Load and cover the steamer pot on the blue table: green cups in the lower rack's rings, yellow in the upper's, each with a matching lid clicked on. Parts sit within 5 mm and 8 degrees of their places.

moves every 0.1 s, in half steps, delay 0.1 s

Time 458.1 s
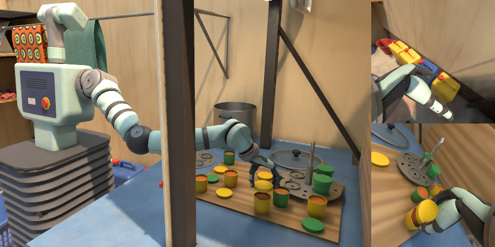C516 R561604438500600500600500497053t512508605i518573605m504573605e465564442 L405588619571570508545464418081t513510603i518411604m503410605e330599588

hold
R498500500t502526496i499483499m500492499
R496514501t503538490i499475496m500487498
R495528503t504540488i499473495m500486498
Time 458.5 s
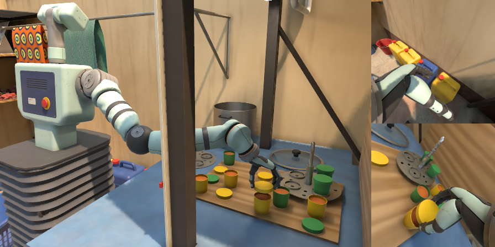C516 R561604438500600500600500496053t512508605i518573605m504573605e465564442 L405588619571570508545464418081t513510603i518411604m503410605e330599588

R498530502t504541488i499472495
R498526500
R498520500
R496514499
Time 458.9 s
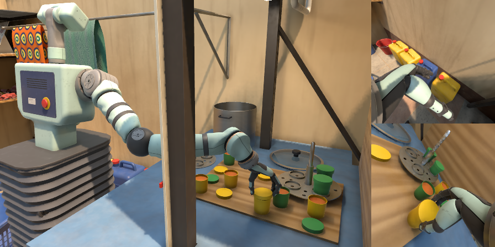C516 R561611438500600500600500496052t512509605i519573605m503573605e465567443 L405588619571570508545464418081t513510603i518411604m503410605e330599588

R496512499
R498512500
R498516500
R498520500
